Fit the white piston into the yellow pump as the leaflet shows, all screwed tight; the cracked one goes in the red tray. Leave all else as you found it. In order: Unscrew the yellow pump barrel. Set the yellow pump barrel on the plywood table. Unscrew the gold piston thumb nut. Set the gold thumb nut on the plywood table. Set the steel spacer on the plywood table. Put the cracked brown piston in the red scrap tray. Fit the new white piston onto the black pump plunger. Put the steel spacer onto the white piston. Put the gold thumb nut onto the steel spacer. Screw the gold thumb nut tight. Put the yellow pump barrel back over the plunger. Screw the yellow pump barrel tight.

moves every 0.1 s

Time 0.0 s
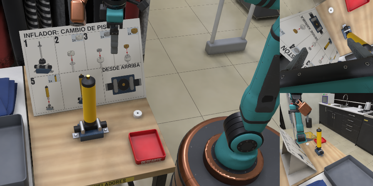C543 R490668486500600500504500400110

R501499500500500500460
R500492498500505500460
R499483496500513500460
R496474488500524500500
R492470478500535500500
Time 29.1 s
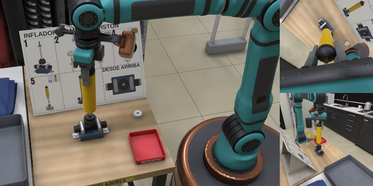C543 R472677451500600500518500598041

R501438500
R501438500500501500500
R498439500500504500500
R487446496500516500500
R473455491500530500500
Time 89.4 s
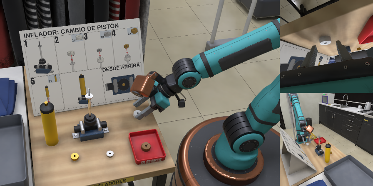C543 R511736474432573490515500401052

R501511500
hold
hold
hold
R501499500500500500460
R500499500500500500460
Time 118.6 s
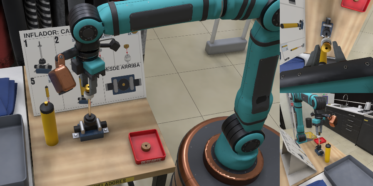C543 R472689450500600500572500430034

R501498501499424500500
R501499501500424500500
R501499500500424500500
R501499500500424500500
R501499500500425500500
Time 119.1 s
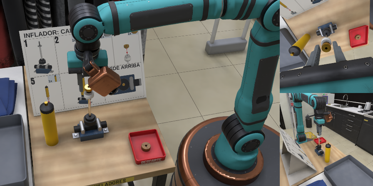C543 R472689450500600500596500527034

R501498501500425500500
R501498501500425500500
R501498501500424500500
R501499500500434500500
R501499500501453500500
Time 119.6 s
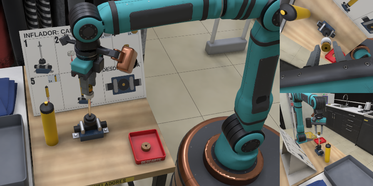C543 R472689451500600499529501596034

R501499500501473500500
hold
hold
R501499501500499500500
R501499501500500500466
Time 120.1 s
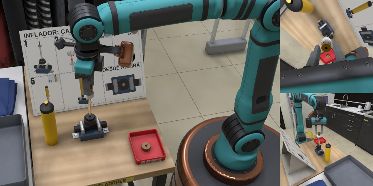C543 R472689450500600500513500599033

hold
hold
hold
R501499501500512500500
R501499501500532500500
R501499501500553500500
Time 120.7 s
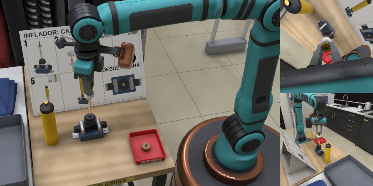C543 R472689450500600500523500597022

R501499501500565500500
R501499501500570500500
R501499501500571500500
R501499501500572500500
R501499501500572500500
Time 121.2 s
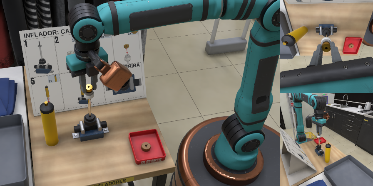C543 R472689450500600500592500540022

R501499501500572500500
R501499501500572500500
R501499501500572500500
R501499501500571500500
R501499501500571500500
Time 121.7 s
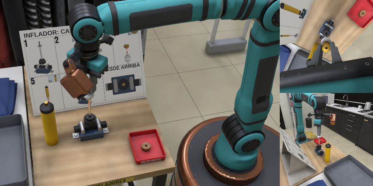C543 R472689450500600500584500445022

R501499501500571500500
R501499501500571500500
R501499501500571500500
R501499501500571500500
R501499501500571500500
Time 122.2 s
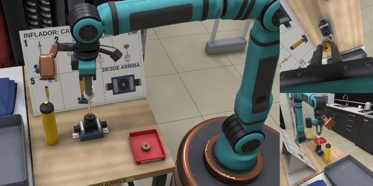C543 R472689450500600500502500400022

R501499501500571500500
R501499501500571500500
R501499501500572500500
R501499501500572500500
R501499501500571500500
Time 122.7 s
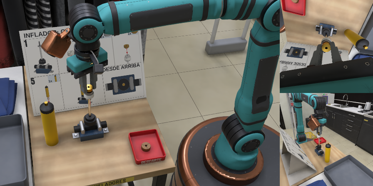C543 R472689450500600500418500443022

R501499501500571500500
R501499501500571500500
R501499501500571500500
R501499501500571500500
R501499501500571500500
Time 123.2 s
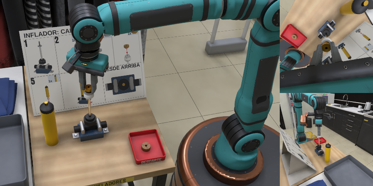C543 R472689450500600500407500537022

R501499501500560500500
R501499501500539500500
hold
hold
hold
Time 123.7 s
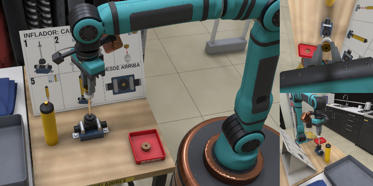C543 R472689450500600500439500579022

hold
R501499501500500500512
hold
hold
hold
R501499500500496500500
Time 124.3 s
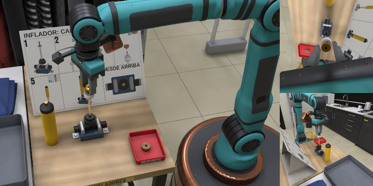C543 R472689451500600500439500579034

R501499500500477500500
R501499500500454500500
R501499500500436500500
R501499501500428500500
R501499501500425500500
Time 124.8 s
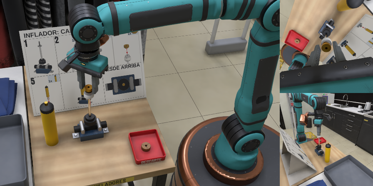C543 R472689450500600500406500533034

R501498501500424500500
R501498500500424501500
R501498500499424501500
R501499500499425501500
R501499501500425500500
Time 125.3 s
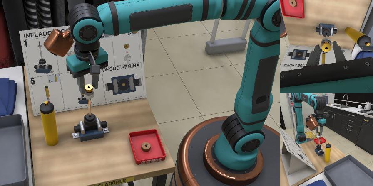C543 R472689450500600500424500435034

R501499501500425500500
R501499501500424500500
R501499501499424500500
R501499501499424500500
R501499501499425500500
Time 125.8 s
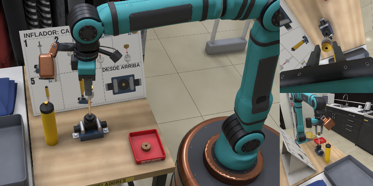C543 R472689451500600500518500402034

R501499500500425501500
R501498500500424501500
R501498500500424500500
R501498501500424500500
R501499501500425499500
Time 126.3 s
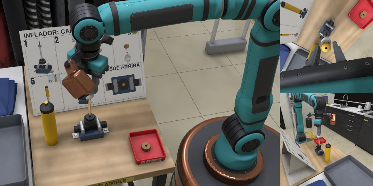C543 R472689450500600500594501466034

R501499501500425500500
R501499500500424500500
R501499500500424500500
R501499500500424500500
R501499501500425500500
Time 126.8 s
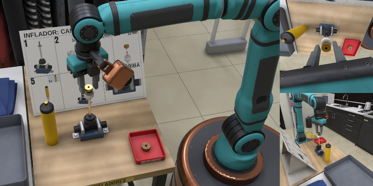C543 R472689450499600500577501564034

R501499501501428500500
R501499501501443500500
R501499500501462500500
hold
R501498500500493500500
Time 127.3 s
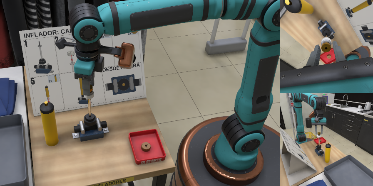C543 R472689450500600500515500599034

hold
R501498501500500500466
R501499501
hold
hold
R501499501500503500500
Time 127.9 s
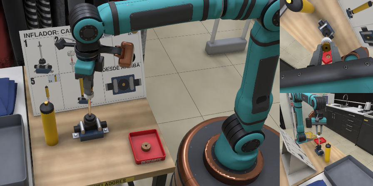C543 R472689450500600500513500599022

R501499501500521500500
R501499501500543500500
R501499501500561500500
R501499501500568500500
R501499501500570500500
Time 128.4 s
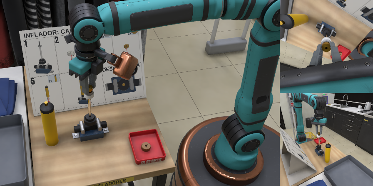C543 R472689450500600500562500578022

R501499501500571500500
R501499501500572500500
R501499501499572500500
R501499501499571500500
R501499501499571500500
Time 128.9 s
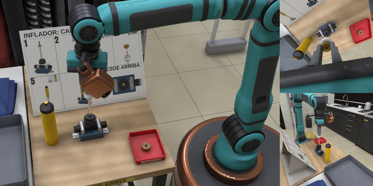C543 R472689450500600500600500491022

R501499501499571500500
R501499501500571500500
R501500501500571500500
R501500501500571500500
R501500501500572500500
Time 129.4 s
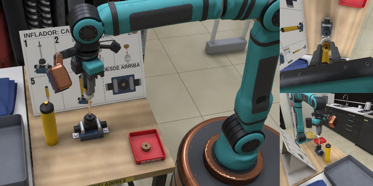C543 R472689450500600500549500413022

R501500501500572500500
R501500501500571500500
R501500501500571500500
R501500501500571500500
R501500501500571500500
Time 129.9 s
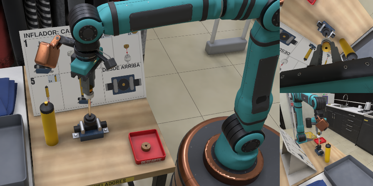C543 R472689450500600500454500411022

R501500501500571500500
R501500501500571500500
R501500501500571500500
R501500501500571500500
R501500501500571500500
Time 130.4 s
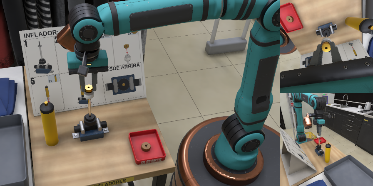C543 R472689450500600500401500489022

R501500501500571500500
R501500501500572500500
R501500501500568500500
R501500501500550500500
hold
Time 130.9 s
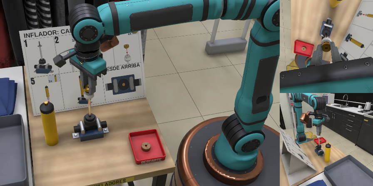C543 R472689450500600500432500573022

hold
hold
hold
hold
R501500501500500500512
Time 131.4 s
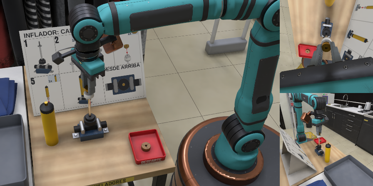C543 R472689450500600500439500579022

hold
hold
hold
R501498500500487500500
R501498500500465500500
R501498500500444500500
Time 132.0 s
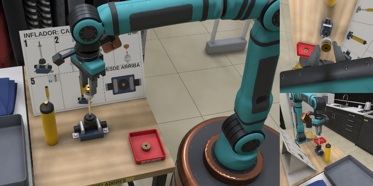C543 R472690451500600500431500572034

R501499500500431500500
R501499501500426500500
R501499501500424500500
R501499501500424501500
R501499500499424501500
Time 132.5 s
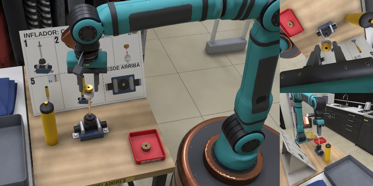C543 R472690451501600500402501482034

R501499500499424501500
R501499500500424500500
R501499501500425500500
R501498501500425500500
R501498501499425501500
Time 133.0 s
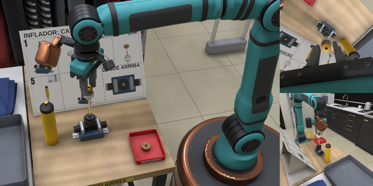C543 R472690450500600500466501406034

R501498501499424501500
R501499500499424500500
R501499500500424500500
R501499500500425500500
R501499501500425500500
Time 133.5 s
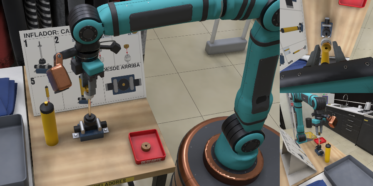C543 R472690450500600500564500424034

R501499501500425500500
R501499501500424500500
R501499501500424500500
R501498501500424500500
R501498501500424500500
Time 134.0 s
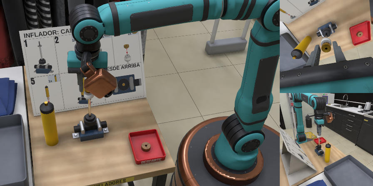C543 R472690451499600500599500517034

R501499500500424500500
R501499500500425500500
R501499500500425500500
R501499500501435500500
R501499501501453500500
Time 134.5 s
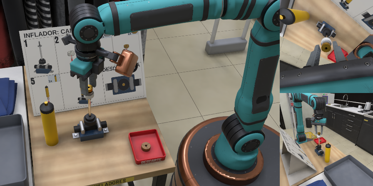C543 R472690450500600499536501593034

R501499500501473500500
hold
R501499500500495500500
hold
R501498501500500500466
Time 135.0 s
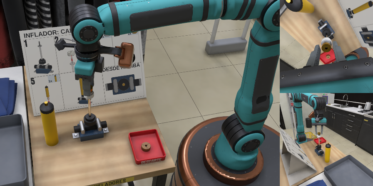C543 R472690450500600500513500599034

hold
hold
hold
R501499501500512500500
R501499501500532500500
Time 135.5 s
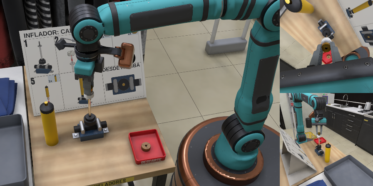C543 R472690450500600500518500598022

R501499501500553500500
R501499501500565500500
R501499501500570500500
R501499501500571500500
R501499501500571500500
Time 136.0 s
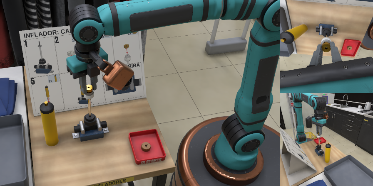C543 R472690450500600500588500548022

R501499501500571500500
R501499501499571500500
R501499501499571500500
R501499501499571500500
R501499501500571500500
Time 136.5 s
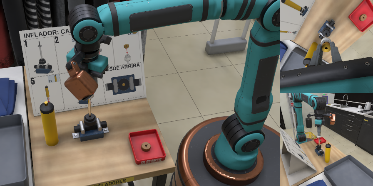C543 R472690450500600500589500454022

R501499501500571500500
R501499501500571500500
R501499501500571500500
R501499501500572500500
R501499501500572500500
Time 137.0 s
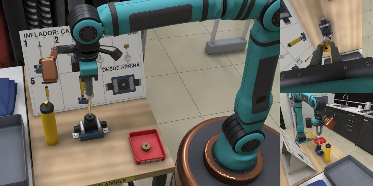C543 R472690450500600500511500401022

R501499501500571500500
R501499501500571500500
R501499501500571500500
R501499501500571500500
R501499501500571500500
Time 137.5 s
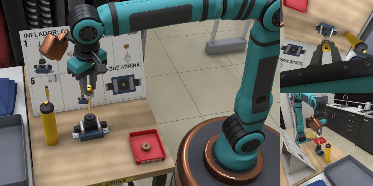C543 R472690450500600500424500435022

R501499501500571500500
R501499501500571500500
R501499501500571500500
R501499500500571500500
R501499500500572500500
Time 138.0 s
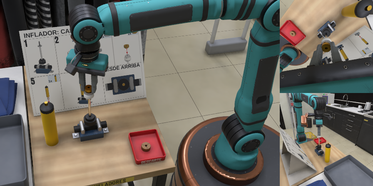C543 R472690450500600500404500527022

R501499500500572500500
R501499501500560500500
R501499501500538500500
R501499501500518500500
hold
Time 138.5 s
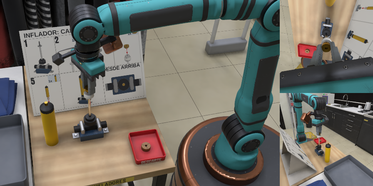C543 R472690450500600500439500579022

hold
hold
R501499501500500500512
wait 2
R501499500
R501499500500496500500
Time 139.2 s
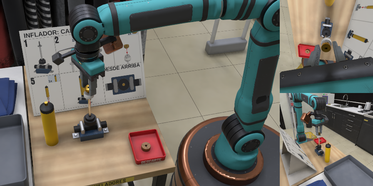C543 R472690451500600500439500579034

R501499500500477500500
R501499500500454500500
R501498501500436500500
R501498501500427500500
R501498501500425501500
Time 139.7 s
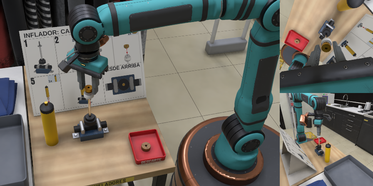C543 R472690451500600500406500533034

R501499500500424501500
R501499500500425501500
R501499500500424500500
R501499501500425500500
R501498501500424500500
